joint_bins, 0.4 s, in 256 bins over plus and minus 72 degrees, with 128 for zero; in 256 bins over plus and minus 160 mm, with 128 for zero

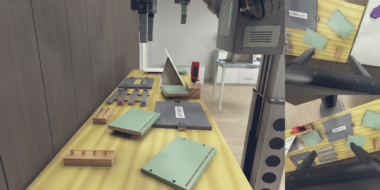R joints 133 10 -85 128 -70 40 -142, 312 -49 450, 0 0 -100, 0 100 0, 110. L joints -29 140 30 124 -56 29 159, 427 356 381, 0 0 -100, 0 100 0, 110. Torso joints 796. Base. Camera 335 978 396, 16 -94 -30, -99 -17 0

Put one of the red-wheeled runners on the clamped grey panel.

124 129 124 129 127 122 131 162 127 128 128 127 128 128 128 255 128 128 128 128
